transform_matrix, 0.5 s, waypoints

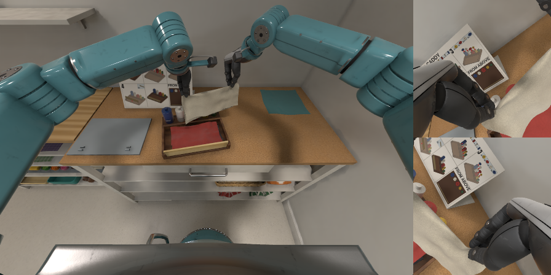R 649 -92 1065, 1 0 -100, 90 44 0, 0, tips 15 33 124, 21 45 124, 7 44 124. L 581 77 1065, 1 0 -100, -98 -21 -1, 0, tips 15 -39 124, 22 -46 124, 3 -44 124. Base. Head 0 52. Camera 141 1 1359, 62 0 -79, 0 -100 0
right matrix: -0.445 0.896 0.005 0.649 0.896 0.445 -0.001 -0.092 -0.003 0.005 -1.000 1.065; gripper: 0.000; thumb: 0.015 0.033 0.124; index: 0.021 0.045 0.124; middle: 0.007 0.044 0.124
left matrix: 0.214 -0.977 0.010 0.581 -0.977 -0.214 -0.005 0.077 0.007 -0.008 -1.000 1.065; gripper: 0.000; thumb: 0.015 -0.039 0.124; index: 0.022 -0.046 0.124; middle: 0.003 -0.044 0.124
base: 0.000 0.000 0.000
head: 0.002 0.907

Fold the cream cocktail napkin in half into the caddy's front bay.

right matrix: -0.454 0.891 0.011 0.649 0.891 0.454 0.002 -0.093 -0.004 0.011 -1.000 1.064; thumb: 0.017 0.054 0.116; index: 0.019 0.032 0.117; middle: 0.005 0.038 0.120
left matrix: 0.228 -0.974 0.003 0.582 -0.974 -0.228 -0.001 0.077 0.002 -0.003 -1.000 1.064; thumb: 0.018 -0.059 0.115; index: 0.019 -0.033 0.117; middle: 0.004 -0.039 0.121
base: 0.001 0.000 -0.002
head: 0.000 0.907
